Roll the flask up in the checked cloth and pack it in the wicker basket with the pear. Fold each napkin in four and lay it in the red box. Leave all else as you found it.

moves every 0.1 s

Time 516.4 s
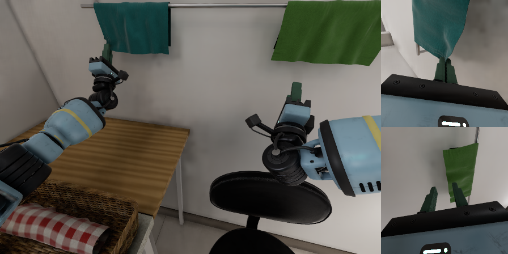C534 R569545356539462584484407466036e600522274 L424530422498434575517573566002e408569306 E510535

R490498507501498497500e500511504 L498499495496500501500
R487498510501498496500e500514505 L498499493495500501500
R485498512501497496500e499516506 L498499492495500501500
R485497512502497496497e497514506 L497497492495500502500
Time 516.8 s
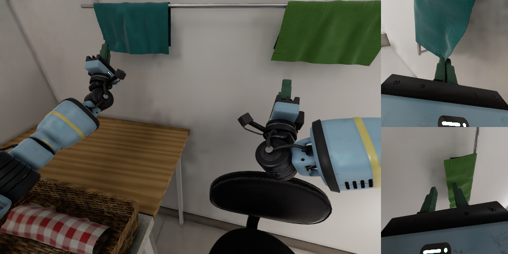C534 R564544359535460585481409464036e600528276 L423529420498438578516577562002e402572303 E510535

R484498512502497495497e496514506 L498498492494500502500
R484497512502497495500e496513506 L498497491495500501500e488507491
R484498513501496495500 L498498491495500501500e489508492
R484498513501496496500 L498498491494500502500
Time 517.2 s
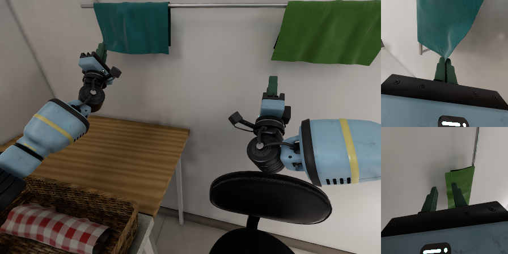C534 R557543366527455585476411461033e598533278 L422528416500445584514583554002e396575299 E510535

R484496512502497496500 L497496491495500502500
R484498511502497495500 L498498491495500502500
R485498512501497495500 L498498492494500501500
R485498512501497496500 L498498492494500501500
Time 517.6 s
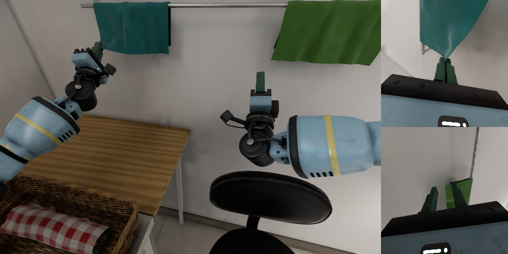C534 R550541371520451585472414457033e593534281 L421527412501453588512587547002e390573296 E510535

R485498512502497496500 L498498492495500501500
R486498511501498496500 L498499492495500502500
R489499508501498497500e490498503 L498499494496500501500
R493499505 L499499496497500500500
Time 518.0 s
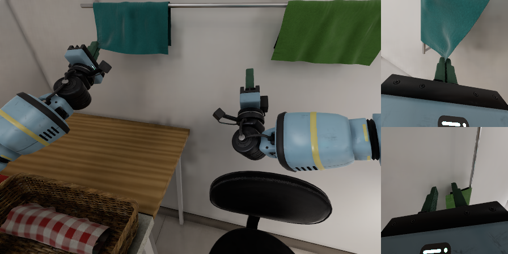C534 R545541375515449585469416455033e587534283 L420526409502459591510591541002e384569293 E510535

R497499502500499499500
hold
R501500500500500500500
L500500500
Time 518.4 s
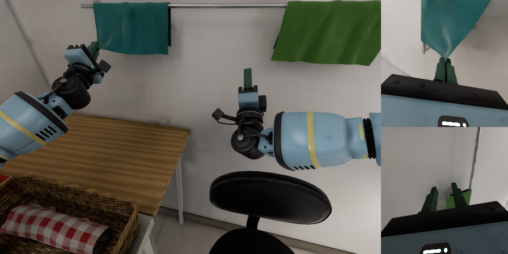C534 R543541376513448585468417454033e587534284 L420527408502460592510591539002e383569292 E510535

hold
hold
L502500501 B500500501
L506500502500501500500 B500500503
L509500503500502500500 B500500506
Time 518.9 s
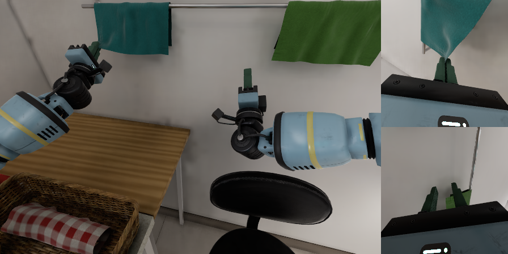C534 R543541376513448585468417454033e587534284 L421527409502460592511591539002e384569293 E510535

L511500505500502500500 B500500508
L514500506500502500500 B500500510
L518500506500502500500 B500500512
L521500507500503501500 B500500515
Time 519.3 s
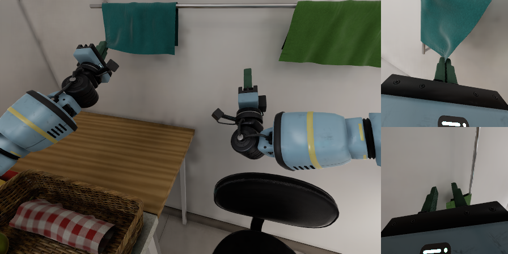C534 R543541376513448585468417454033e586534284 L426527411505460592512591539002e388570295 E510535

L523500507500503501500 B500500516
L525500508500504500500 B500500518
L528500508499504500500 B500500519
L529500508499504500500 B500500520
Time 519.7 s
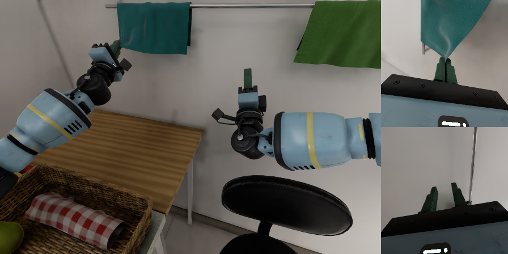C534 R543541376513448585468417454033e587534284 L438526414510460591514591538002e395570300 E510535

L531500508500504500500 B500500521
L533500508500505500500 B500500522
L533500508500505500500 B500500523
L534500507500505500500 B500500523
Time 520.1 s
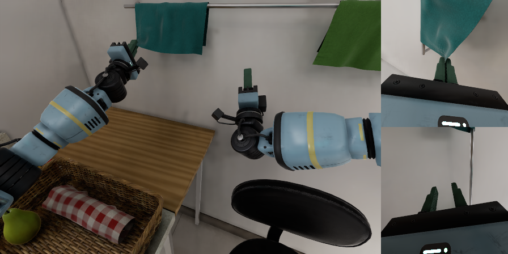C534 R543541376513448585468417454033e587534284 L453526418517460590516591537002e405570305 E510535

L534500506500504500500 B500500523
L534500505500504500500 B500500523
L534500505500505500500e523496507 B500500523
L533500505500505500500e522495507 B500500522
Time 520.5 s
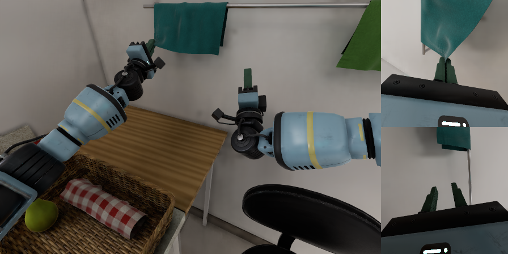C534 R543541376513448585468417454033e587534284 L468526420523460589519591536002e416570308 E510535

L532500504500504500500 B500500521
L530501503500504500500 B500500520
L528499502500504500500 B500500519
L526501502499503500500 B500500518
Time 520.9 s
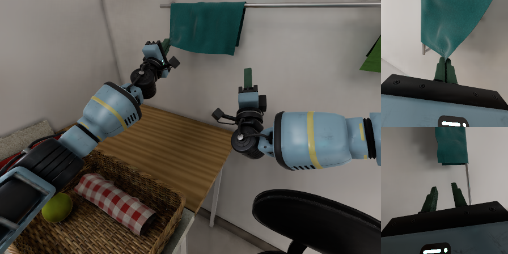C534 R543541376513448585468417454033e587534284 L481526421529460587521591535002e426569310 E510535

L524501501500503500500 B500500516
L521500501500503500500 B500500514
L518500501500502500500 B500500512
L514499501500502500500 B500500510
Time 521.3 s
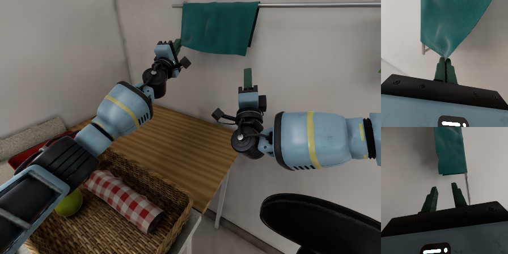C534 R543541376513448585468417454033e587534284 L491526421532460586523591534002e434568311 E510535

L511500500 B500500508
L508500500500501500500 B500500506
L505500500
hold
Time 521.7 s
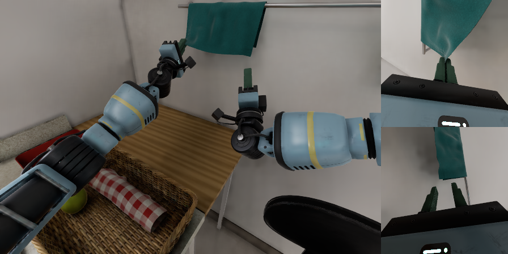C534 R543541376513448585468417454033e587534284 L495526421534460585523591534002e438568311 E510535

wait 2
L500500500
hold
R500500501
R500499503
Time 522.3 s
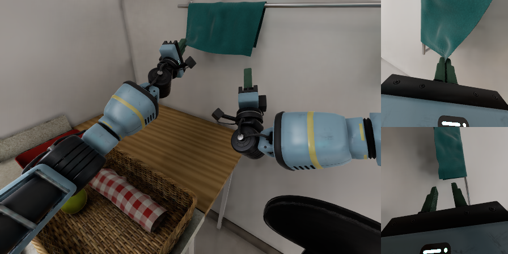C534 R543541376513448585468417454033e587534284 L495526421534460585523591534002e438568311 E510535

R500498506501500499500
R501496511503500498500
R501496515503500498500
R501495517503500498500
